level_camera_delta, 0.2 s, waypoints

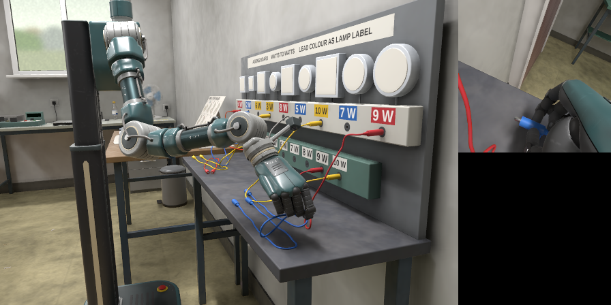R 144 258 651, 31 95 9, 31 -1 -95, 1, tips 18 35 106, 19 56 108, 6 45 63, -10 43 56, -22 42 51. Base. Camera 1085, 0 18 98, 100 3 0

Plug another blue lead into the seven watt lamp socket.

R516524503500502502499t502513494i503487491m500500500r500500500l501499501 B500500500
